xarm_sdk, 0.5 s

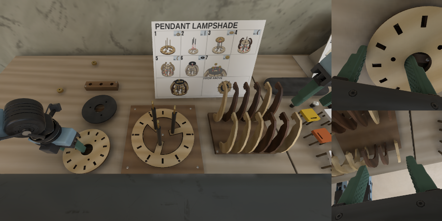R 391 -357 249, 0 0 -100, 0 -100 0, 60. L 347 329 27, -1 0 -100, -8 -100 0, 60. Base. Head 0 57. Camera 178 0 532, 54 0 -84, 0 -100 0
right.set_servo_cartesian([391.0, -356.6, 248.8, -179.7, -0.1, -0.1])
right.set_gripper_position(464)
left.set_servo_cartesian([347.5, 329.1, 27.4, 179.9, 0.6, -4.7])
left.set_gripper_position(465)
base.move(0.0, 0.0, 0.0)
head.move(0.0, 57.0)

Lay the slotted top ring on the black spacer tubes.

right.set_servo_cartesian([390.8, -356.7, 248.9, -179.7, -0.1, -0.1])
left.set_servo_cartesian([365.6, 276.5, 109.8, 180.0, 0.4, -12.2])
left.set_gripper_position(390)
base.move(0.1, 0.0, 0.0)
